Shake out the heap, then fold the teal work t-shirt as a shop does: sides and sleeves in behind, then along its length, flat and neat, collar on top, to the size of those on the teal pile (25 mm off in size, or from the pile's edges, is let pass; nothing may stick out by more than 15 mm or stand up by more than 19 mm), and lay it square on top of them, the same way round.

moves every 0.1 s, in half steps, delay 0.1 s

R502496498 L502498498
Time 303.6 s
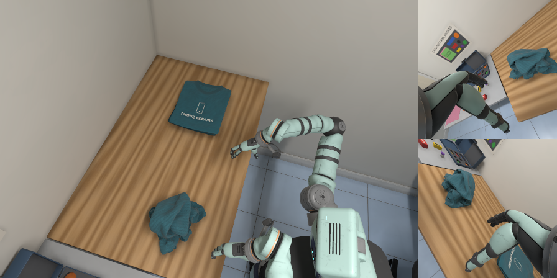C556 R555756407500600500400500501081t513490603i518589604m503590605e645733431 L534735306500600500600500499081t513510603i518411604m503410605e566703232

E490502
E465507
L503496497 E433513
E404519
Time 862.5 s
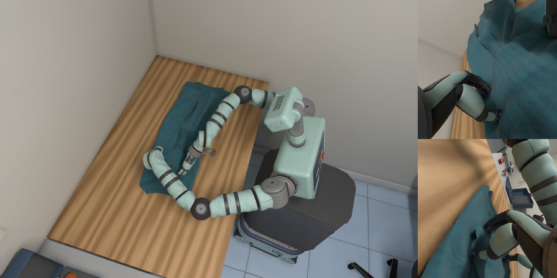C556 R490812418465593513455496411046t513509604i518569605m503566605e559753490 L457812434480598508488505401044t513491604i518434605m504434605e513781359

Rt501500500m500499500
Rt501511500i499494500m500496500 Lt500496501i500503500m500502500
Rt501519498i499490499m500493499 Lt500487499i500508499m500505499
R503498501t501522496i499488498m500493498 Lt501480497i500512498m500507498
Rt501516497i500490498m500493498 L503500501t502479496i500512497m500507498
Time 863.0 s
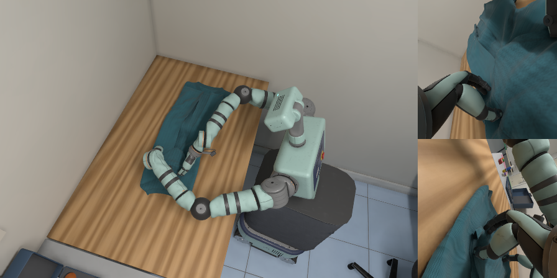C556 R490812419465593513455496411029t513519604i517561605m503562605e559753490 L457812434480598507488505401036t512486604i518438605m504436605e513781359

R503494501t501508499m500494500 L503496501t501487497i500509498m500506499
R505484502t500499501i500499500 L504484500t500497500i500503501m500504501
R504474500t500496502i500501501 L504472500t500503501
R504470500 L504468500t500505502i500499501
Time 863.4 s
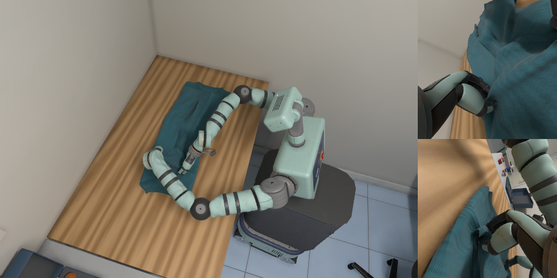C556 R490810419465593513455496411014t513529602i517554604m503555604e559752490 L457810434480598507488505401015t513472602i518447604m504443604e513780359

R503470501t500497501 L503470501m500502500
R503470501t500498501m500499501 L503472501t499505502i500495501m500498501
R506472504499504498500 L501472502499498498500t499507501i500492501m500495501
R514474513496516495500t500495501i500503501m500503501e509470505 L500472504498490496500t500511501i500489501m500490501
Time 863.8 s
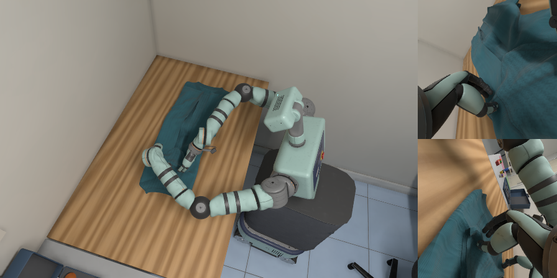C556 R490805419465593513455496411017t513525604i517556604m503554605e560750491 L457805434480598508488505401019t513477604i518445605m504444605e513778359

R524476520492528492500m500505500e512460508 L499476507498484496500t500503500i500497500m500497500
R527476523492532491500t500489501i500509501m500511500e514464512 L497474508498482496500t500505500i500495500m500495500
R527474523492534491500t500497500i500502500m500504500e515464509 L494474507498480494500t500502500i500498500m500499500
R526476526492534491500t500494500i500505500m500506500e516466506 L494476507498480494500m500498500e499490518
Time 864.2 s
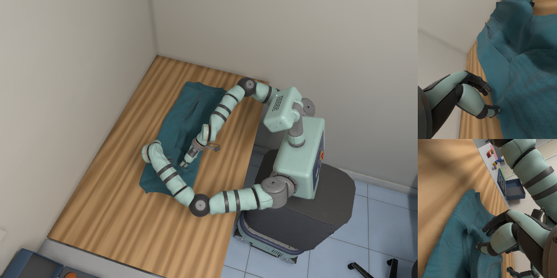C556 R494800422472595514440494420027t513520605i517560606m503559605e562741493 L456800435483598505498504400034t513484605i518437605m504437606e512774361

R526476524492532491500t500499500i500501500m500501500e516468506 L494476507498480496500e497482514
R526478524491532489500t500497500i500503500m500502500 L495478509500480496500
R526476524493534488500t500499500i500501500 L494476507500480496500t500499500i500501500m500501500
R527476523493534488500 L496476506498482494500
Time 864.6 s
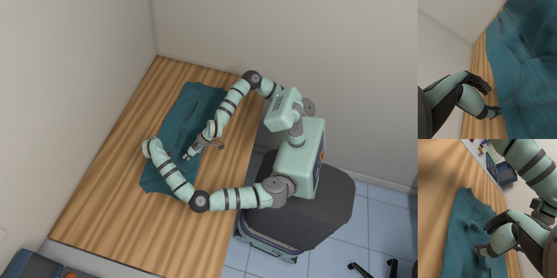C556 R500795428485598513419495441036t513515605i517564606m503564605e568730494 L454795437487599501516503401038t513486605i518435605m504435606e511769363

R527476523492534491500t500501500i500499500m500499500 L497474508498482494500
R526476526492534491500 L497476508498480494500i500501500
R523478523493528490500 L496478506498482496500
R514488512496514495500
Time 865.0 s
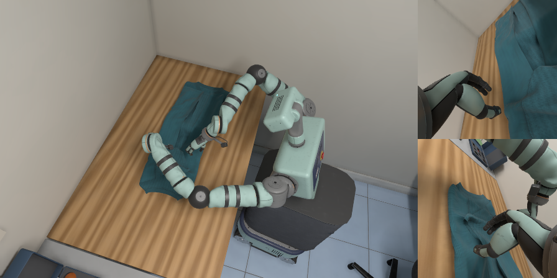C556 R506790433495599509407499464035t513515605i517563606m503563605e572723496 L453790438492600498530500405036t513485605i518436605m504436606e511765367

R505496502499504498500
hold
hold
R496500486503488503500t500498500i500501500m500501500 L502502484501510502500t500501500i500499500m500499500
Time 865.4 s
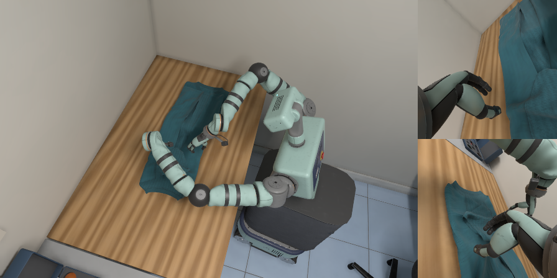C556 R507789434498600508405500468035t513516605i517563606m503563605e572723495 L452789438492600497532500405036t513485605i518437605m504436606e511765367

R489504470504474505500i500502500m500502500 L501508467501520502500t500502500i500497500m500498500
R486508462504470505500t500497500m500503500 L499512461501522502500
R486508462504470505500i500502500 L499510461502522504500t500502500m500498500
R487508464504470505500t500498500i500502500m500502500 L501510462502524504500t500502500i500498500m500498500
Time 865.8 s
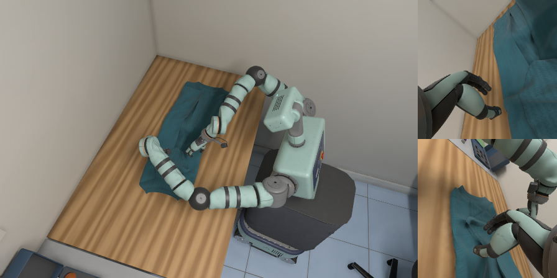C556 R504791428494599510411499454038t513514605i517565606m503565605e569727494 L452791432490600499521501402039t513486605i518435605m504435606e511767363

R488508466504470505500t500498500i500502500m500502500 L501510462502524504500t500502500
R487506464504470505500t500497500i500503500m500502500 L499510463501522502500t500503500i500498500m500498500
R489506464506470504500t500498500 L499512463501522502500
R487508464504472505500t500497500i500503500m500502500 L499510463502522504500t500503500i500497500m500497500
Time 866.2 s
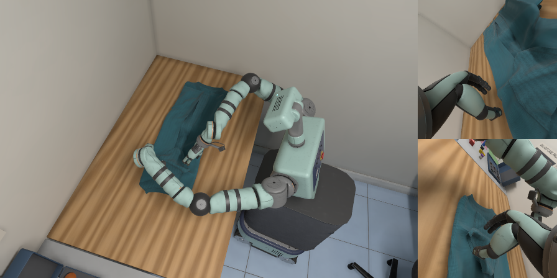C556 R500793419488598513426500432044t513511605i517568606m503568605e563737489 L451795423488599503501503400044t513489605i518432605m503432606e512771359

R487510464504472505500t500498500m500502500 L500510465502522504500i500498500
R491514469502470506500e482544479 L501514478
R495522474501470506500e486544487 L503520492498504501500
R498526475498472505500 L504520500
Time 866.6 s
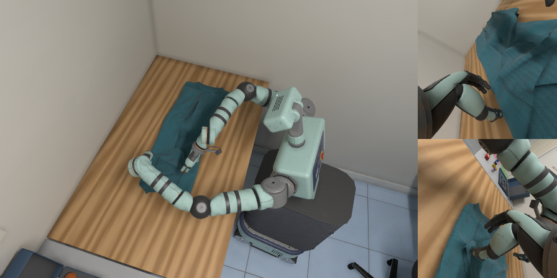C556 R497797411482598512443500418048t512509605i517570606m503569605e560745484 L450799417487599506488504401048t512491605i518430605m503430606e513773357

R495526474498472505500 L505520502
R495524474501472506500 L505520502
R498524475501474506500 L503518501
R500514485499484503500 L503508501
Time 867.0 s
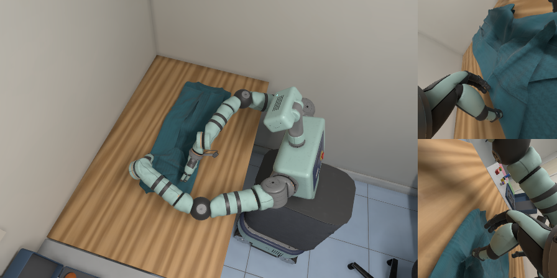C556 R495803405476597508462498407048t512509605i517570606m503570605e558755481 L450804417486599505488503401048t512491605i518430605m503430606e513776357

hold
hold
L504496500
L504498500
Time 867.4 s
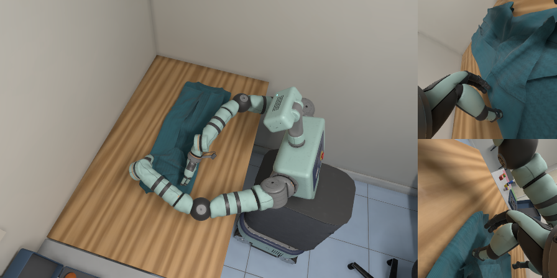C556 R495804404475597506467497406048t512509605i517570606m503570605e558757481 L450805417486599505488503401048t512491605i518430605m503430606e513776357

hold
R503500501 L504500500
R504508500 L504506500
R504514500 L503510501
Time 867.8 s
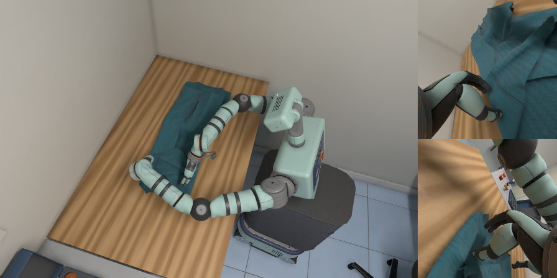C556 R494805404475597506467497406048t512509605i517570606m503570605e557757481 L450806417486599505488503401048t512491605i518430605m503430606e513777357

R503514501 L503510501
R503514503 L503510501
R503514503 L504512500
R503514503 L504512500
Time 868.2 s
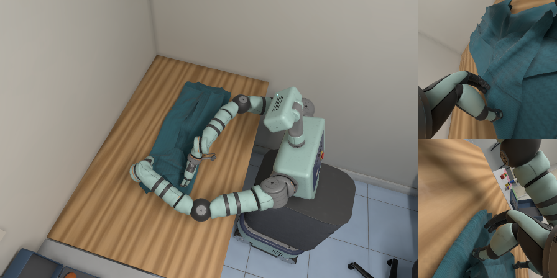C556 R495809404475597506467497406048t512509605i517570606m503570605e557760481 L450809417487599505488503401048t512491605i518430605m503430606e513778357

R504514500 L504512500
R504510500 L504508500
hold
R503500501 L503498501
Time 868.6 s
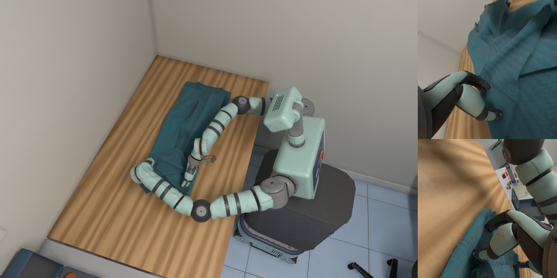C556 R495812404475597506467497406048t512509605i517570606m503570605e557761481 L450812417486599505488504401048t512491605i518430605m503430606e513780357

R503500501
Ri501499500
Lt501500500
Rt501500500 Li500499500
hold
R506498499500498500500 L501498502500502500500
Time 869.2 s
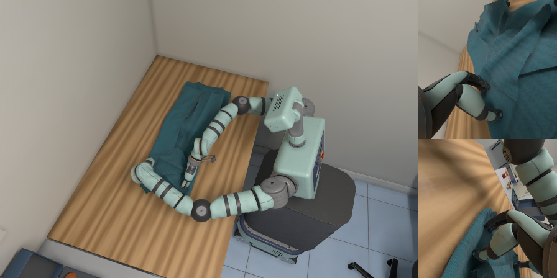C556 R495812404475597506467497406048t512509605i518570605m503570605e557761481 L450812417486599505488503401049t512491605i518430605m503430606e513780357

R509498500t502501500 L496498502500506500500
R511500500 L494498502500506500500
R510498498500498500500 L495498504500506500500
R510498498 L494498502500506500500
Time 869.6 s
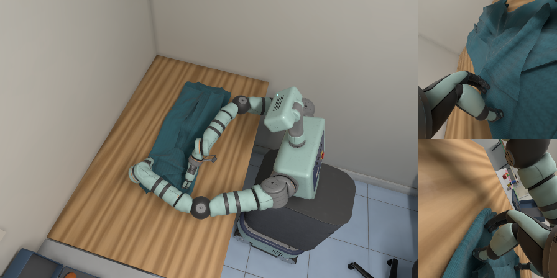C556 R496812404475597506468497405048t512509604i518569605m503570605e557761481 L449812417487599505484503401049t514491605i518430605m503430606e513779360

R511500500 L494498502500506500500
R511498500500498500500 L494498502500506500500
R510498498 L495498504500506500500
R510500498 L497498503498506501500t498500500i500501500
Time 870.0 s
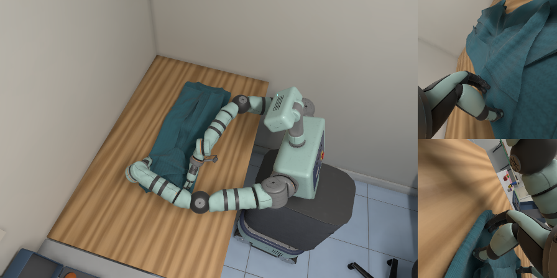C556 R497812403475597506469497405047t512509604i518569605m503570605e557760482 L447812418488599506479503402049t514491605i518430605m503430606e511777366

R511498500498498501500e499500503 L497498503499508503500t498499500m500501500
R511498500 L494498502501508502500
R510498498t503500500 L496498502500506500500t498499500
R508498499i500501499
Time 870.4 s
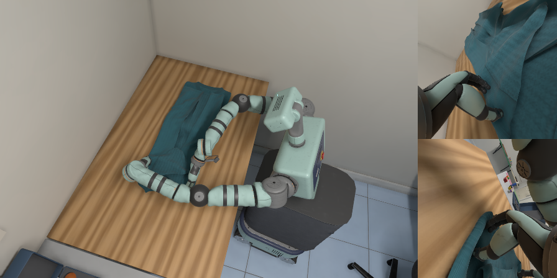C556 R499812403474597505470496405047t512510604i518569605m503570605e557759482 L445812418488599507475503403048t514491605i518430605m504431606e511775371

Lt497500500
Rt503499500 L504498500
hold
hold
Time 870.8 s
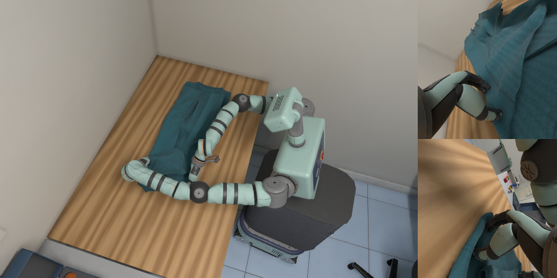C556 R499812402474597505470497405048t512509604i518570604m503570605e557759482 L444812418488599506474503404048t513491605i518431605m504431606e511774374

Ri500500501 Lm500500499
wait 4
Lm500500501
Li500500499
Ri501499500 Lt498500499
R503488501 L506488499
R501476502t502500500 L506478499
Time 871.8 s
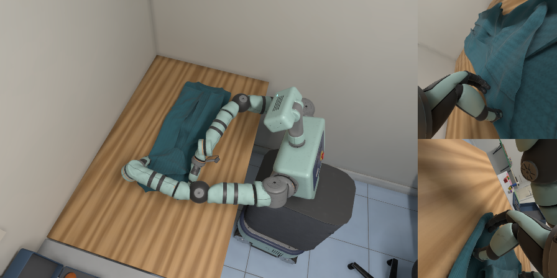C556 R499812402474597505470497405048t513509604i518570605m503570605e557759482 L444812418488599506474503404048t512491604i518431605m504431605e511774374

R501468502 L507472501t500499500i500500501
R503466501500500500500t498499500i499502500m500501500 L509472500501500502500t501500501
R507476495499500498500 L505480496503498507500t502500501
R510490489500502496500t498498500m500502500 L498490490504496514500
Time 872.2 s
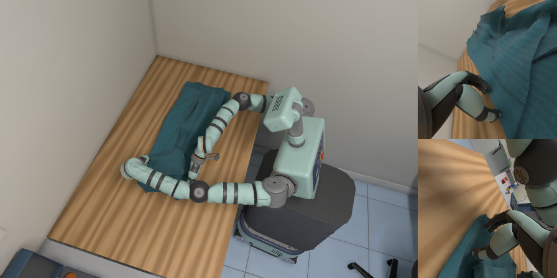C556 R499806402475597505470497405049t514508604i518570605m503570605e558756482 L444807418486599507474503404048t512491604i518430605m504431606e511772374

R511496484499504494500i500502500m500502500 L495494485503496518500
R511496484498504494500 L496496486505496517500
R509496492498502496500 L499496494
L502496499502498504500
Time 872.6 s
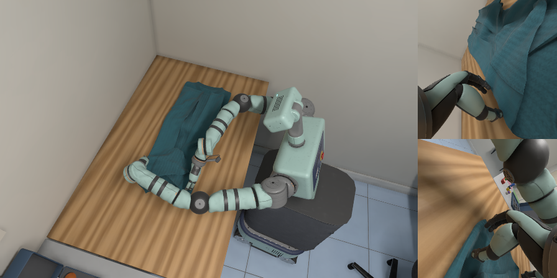C556 R501806399479598505468497405052t513507604i518572605m503572605e558756480 L442806416475596509477503403048t513491605i518431605m504431606e512776364

hold
hold
hold
hold
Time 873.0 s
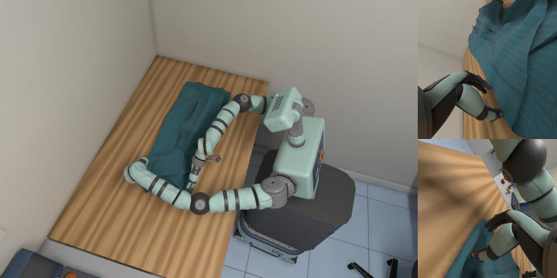C556 R501805399479598504468497405052t513507604i518572605m503572605e558756479 L442806416474596509477503403048t513491605i518431605m504431606e512776363

hold
L507496501
hold
hold
R504504500 L504502500
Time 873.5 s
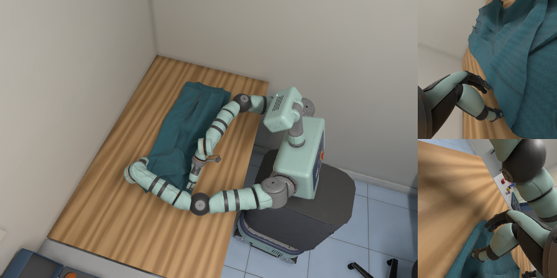C556 R501805399479598504468497405052t513507604i518572605m503572605e558756479 L442806416474596509477503403048t513491605i518431605m504431606e512776362

R506510499 L503508501
R509512500 L503510501
R509512500 L503510501
R506512499 L503510501
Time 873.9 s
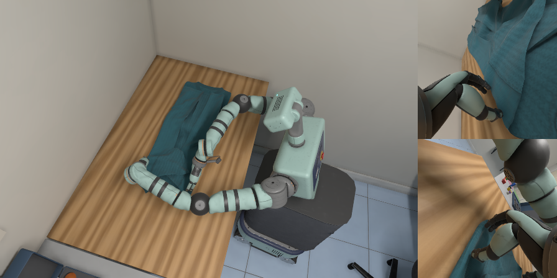C556 R502808399479598504468497405052t513507604i518572605m503572605e557757480 L442809416474596509477503403048t513491605i518431605m504431606e512778363

R506512499 L503510501
R507512501 L503510501
R507512501 L503508501
hold
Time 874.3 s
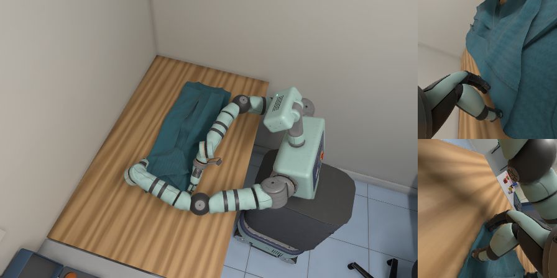C556 R502811399479598504468497405052t513507604i518572605m503572605e557758480 L441811416474596509477503403048t513491605i518431605m504431606e512779363

R504500500 L503500501
L503500501
hold
hold
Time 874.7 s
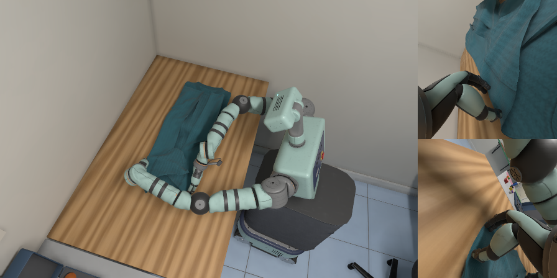C556 R503812398479598504468498405053t512507604i518572605m503572605e557759480 L441812416474596509477503403048t513491605i518431605m504431606e512779364

Rt501499500
R503494501 L504494500
R503484501e501492497 L504484500
R503476501 L503476501
R503472501 L504472500
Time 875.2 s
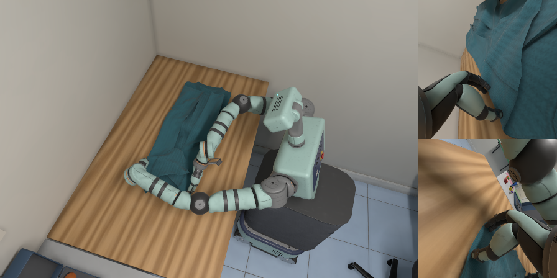C556 R502811398480598505468498405053t513506604i518572605m503572605e557758480 L441810416474596509477503403048t513491605i518431605m504431606e512778364

R504472500 L506472499
R503474501 L506472499
R505474522500504500500 L511474515t500501500i500499500m500499500e498484510
R510474559500510500500 L523478542500496500500
